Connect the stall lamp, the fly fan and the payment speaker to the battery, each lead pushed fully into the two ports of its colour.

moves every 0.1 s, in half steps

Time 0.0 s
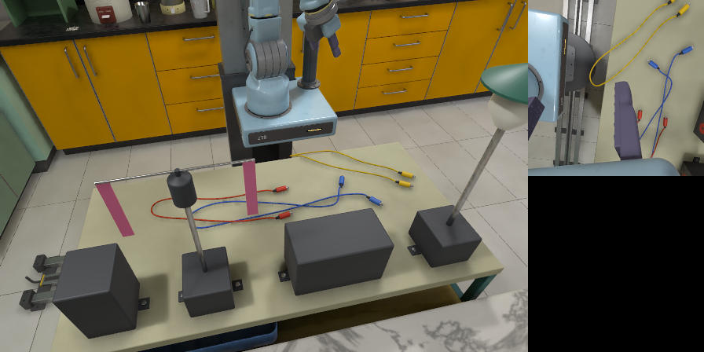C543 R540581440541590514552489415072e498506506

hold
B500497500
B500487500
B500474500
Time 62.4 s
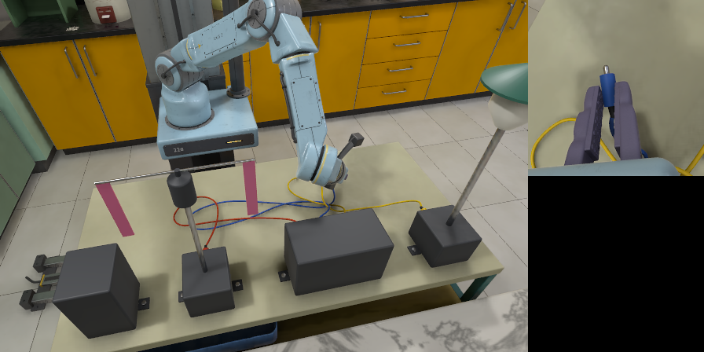C543 R546647407548569554574500433012e503558436

R432468467500536498500
R425484465500536500500
R423488463500536500500
R421488463500538500500
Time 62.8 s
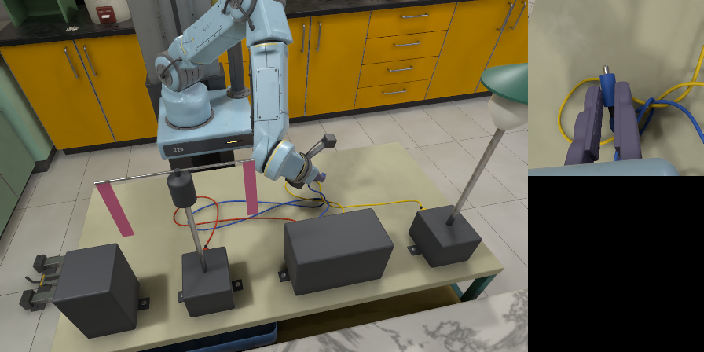C543 R530643399562569538553500415012e495548435

R420488461500540500500
R421488463500538500500e470476494
R419488464500538500500e472480494
R421488463500538500500
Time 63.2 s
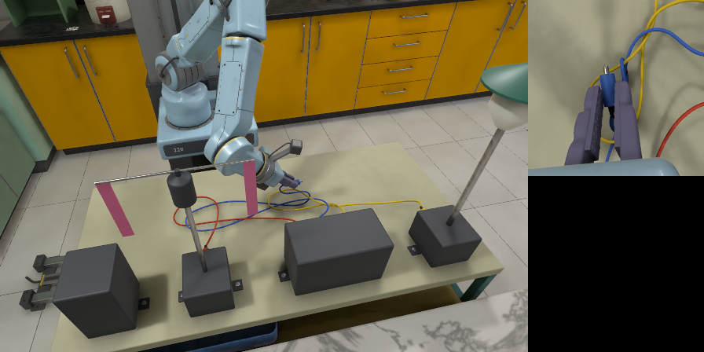C543 R512640392570569519526500404012e488543434

R421490463500538500500
R420494461500538500500
R421494463500538500500
R417496462500538500500
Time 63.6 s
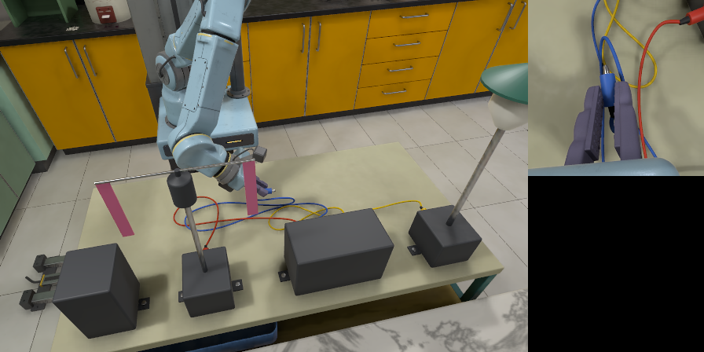C543 R495639384573569498498500400012e481540431

R419496464500538500500e478498484
R419498462500538500500e482502483
R419500464500538500500
R419502464500538500500
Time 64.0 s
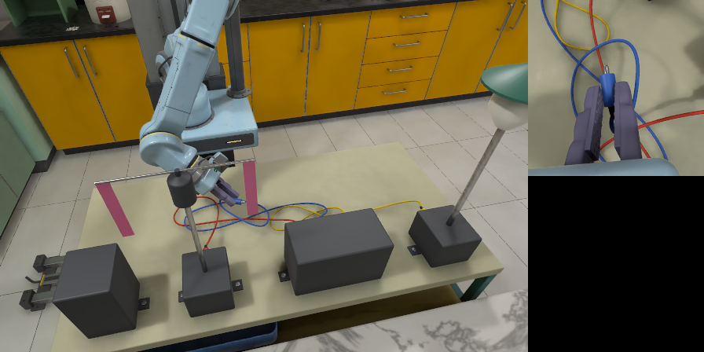C543 R477639376569569478470500405012e476540427

R419504464500538500500
R417506464500538500500
R417506464500538500500
R415506465498538500500e489518476
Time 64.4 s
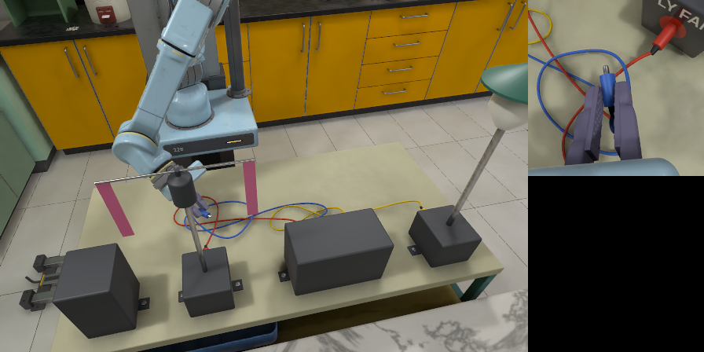C543 R459640368560569459444500417012e471542422

R417508464498538502500
R417510466500538500500
R415510467500538500500
R417510464500538500500
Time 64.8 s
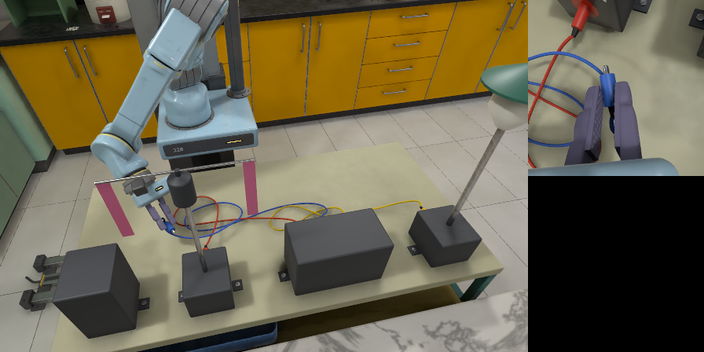C543 R441642361546569444423500437012e468546416

R417510464500540500500
R415510467500538500500
R418510468498538500500e494536471
R423514465498538500500e500540471
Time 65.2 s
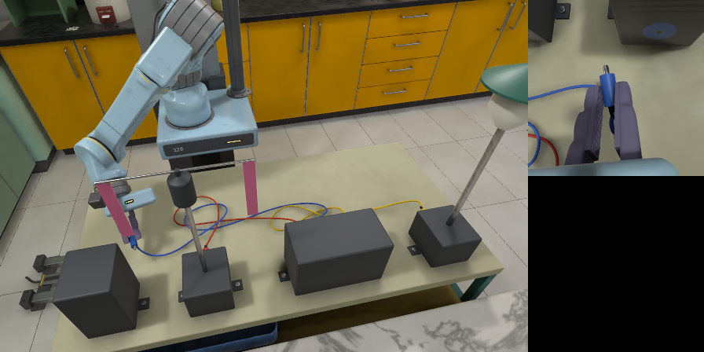C543 R422644354528569433408500462012e465553410

R439518462500534500500e505542474
R461520461500528500500
R484522464500520500500
R499518476500510502500
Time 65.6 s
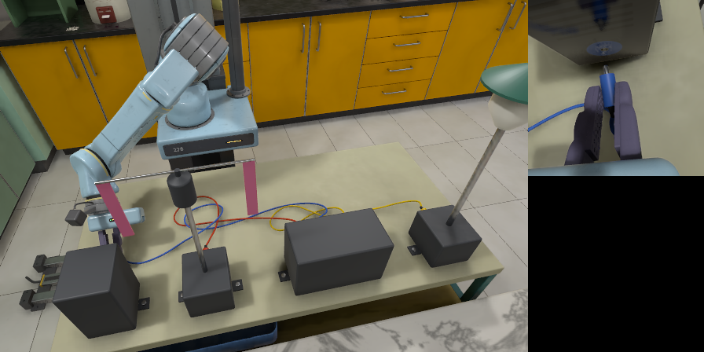C543 R415649346515569429402500480012e466561405

hold
hold
R502498500
R502500498500500498500
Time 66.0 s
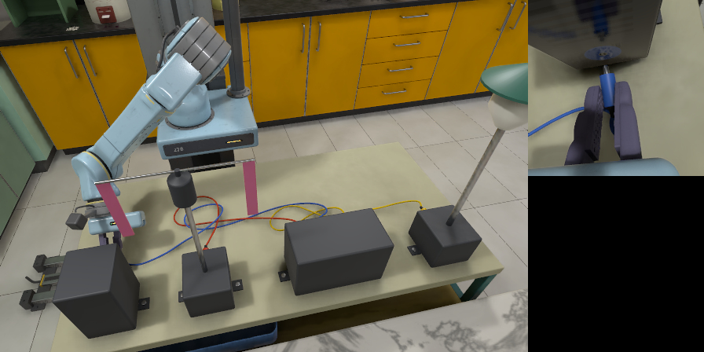C543 R415649345514569429402500480012e467563405

hold
R500500500
R502500498500502500500
R504500491502504502500
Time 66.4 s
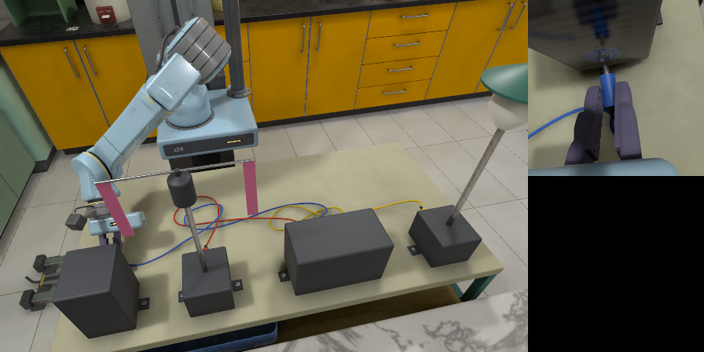C543 R415650345514569429402500481012e467563405

R505500487502504502500
R503500487
R501500487
R501500487500498500500
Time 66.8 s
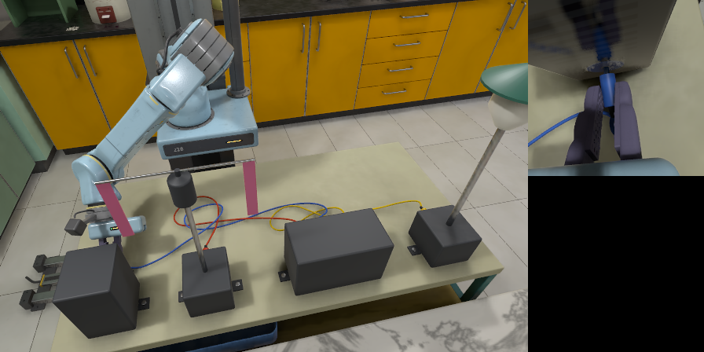C543 R416650342512570430402500482012e469563405

R503500485
R504500481500498500500
R506500478
R507500476498498498500
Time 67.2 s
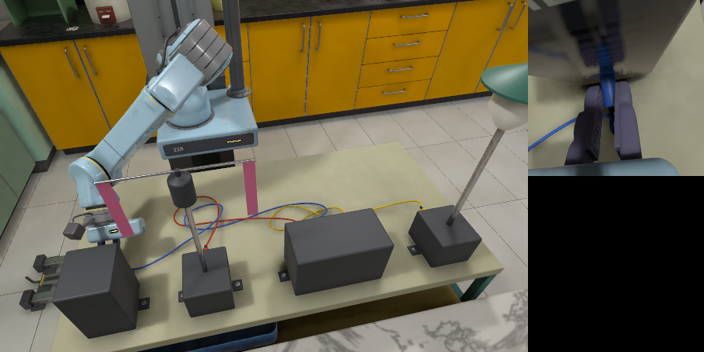C543 R416650340513571431402500481012e468564405

R506500480
hold
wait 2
R502500489
R501500496
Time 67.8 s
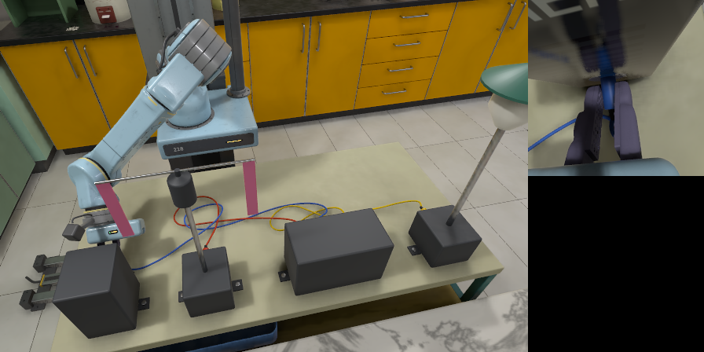C543 R417649340514571431402500480012e468563404

R502500498
R500500502
hold
hold
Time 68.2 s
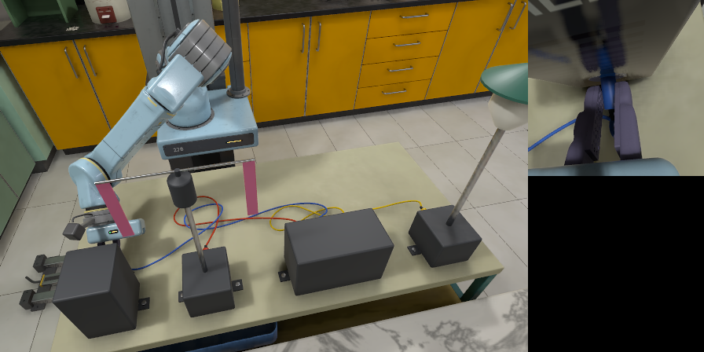C543 R417649340514570430402500481012e468563404

R500500502500500500510
hold
hold
hold
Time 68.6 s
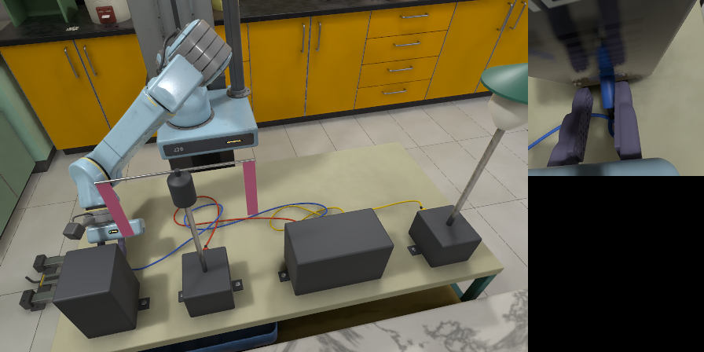C543 R416649340514570430402500481022e468563404

hold
hold
R496486509
R492468518
R487448535e495454526
